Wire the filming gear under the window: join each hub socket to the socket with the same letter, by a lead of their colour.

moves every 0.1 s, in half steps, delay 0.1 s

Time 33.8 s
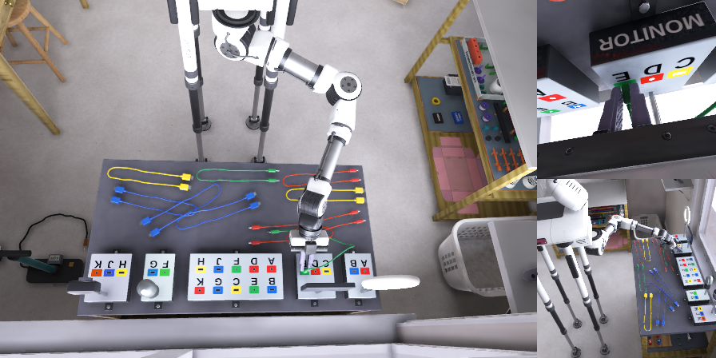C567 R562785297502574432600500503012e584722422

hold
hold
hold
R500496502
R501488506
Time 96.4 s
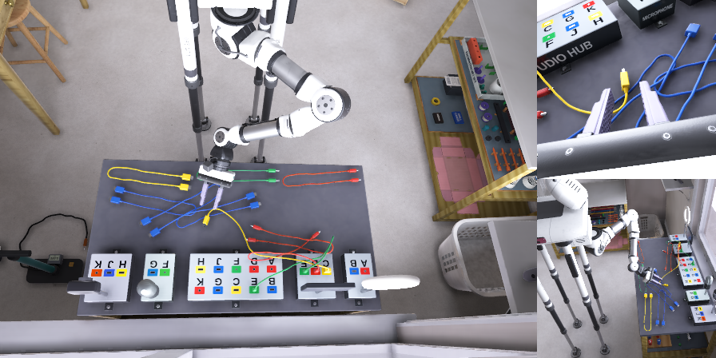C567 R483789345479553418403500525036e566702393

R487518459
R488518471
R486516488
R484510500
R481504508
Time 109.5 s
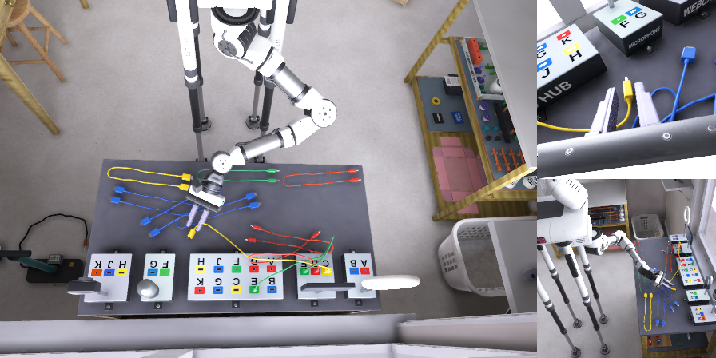C567 R472793328464548420409501541024e571750418

R494520485
R497514492
R499506496
hold
hold
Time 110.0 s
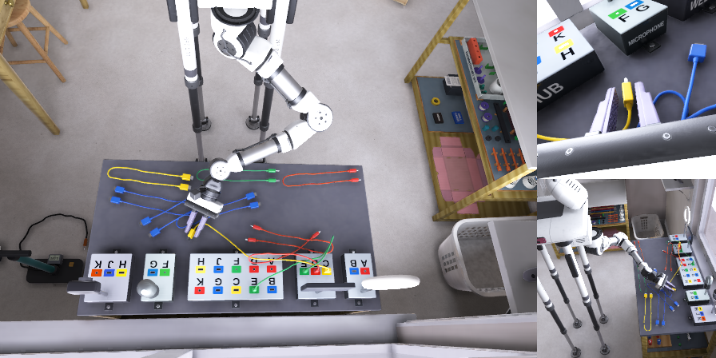C567 R471796325464548420409501541024e569752416

hold
R500500500500500500476
hold
hold
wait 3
R500496500
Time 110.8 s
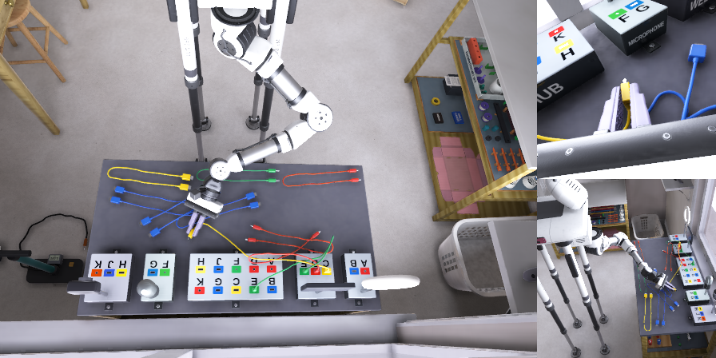C567 R471796325464548420409501541011e569752416

R502490500502498500500
R506478497506492497500
R511466493514484496500e496476470
R520460485522472495500
R530458480529462492500
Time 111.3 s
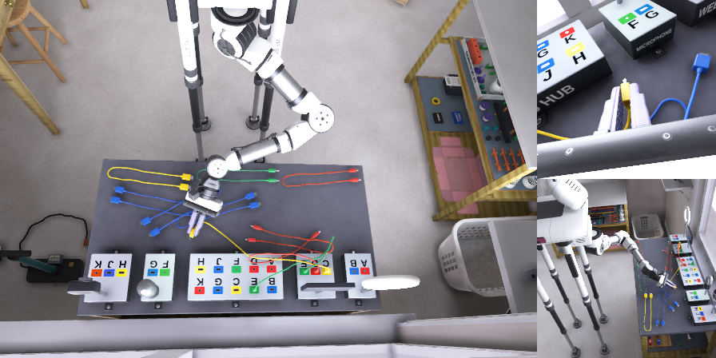C567 R474789324475556421405499530011e569747410

R535462477535456492500
R541466473537452493500
R543470470536452497500
R543472470536452501500
R543472472537452505500
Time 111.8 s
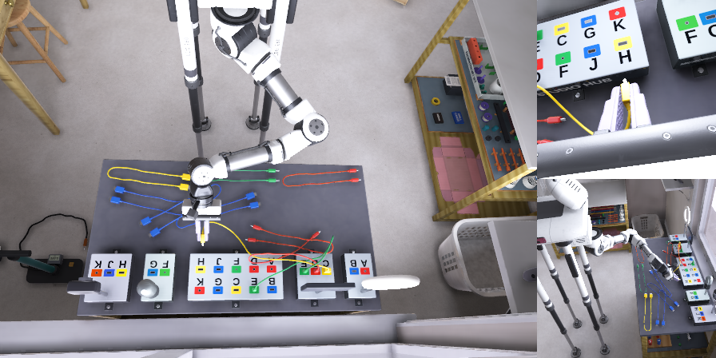C567 R484780317507580441401500487011e560739394

R541474471537452507500
R538476469536454512500
R538478469534454514500
R538478469532454516500
R536480467531452520500
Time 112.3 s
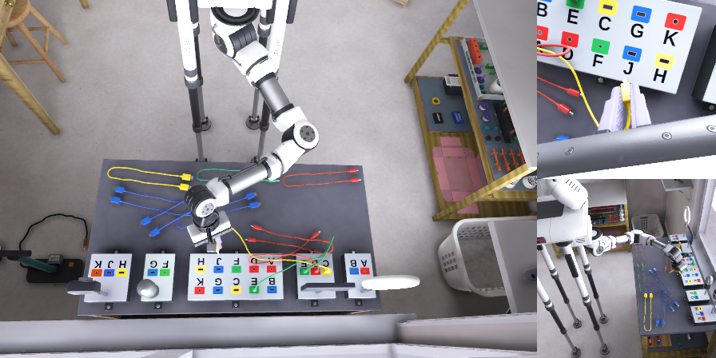C567 R494773309515596477416500447011e550734384

R536482465527452523500
R534484463525454525500e479472476
R533486462524454527500e483462478
R531486458520452530500e479470478
R529490456518452530500
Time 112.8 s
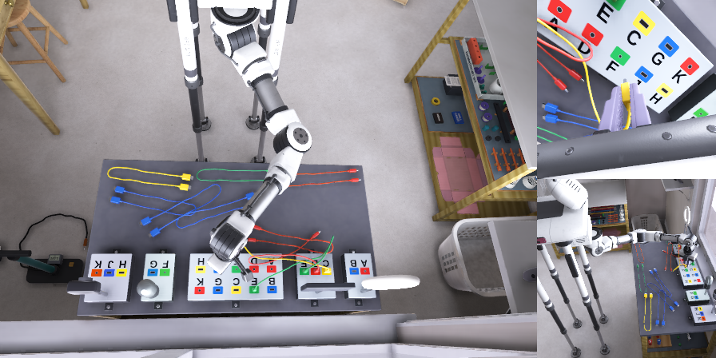C567 R503768299494600503447499415011e543727378

R528496454516454532500
R526504452512454535500
R524512451508452535500
R519522455506456531500
R511532462504462528500
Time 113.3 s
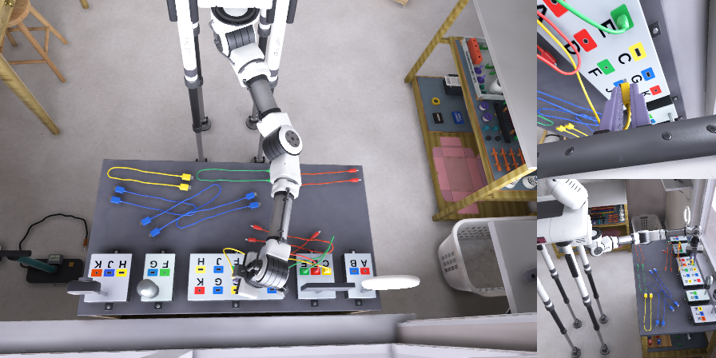C567 R509770286461592505487500401011e535725373

R504540471501472520500
R504542481500484512500
R501536492499492506500
R499524496
R502514500
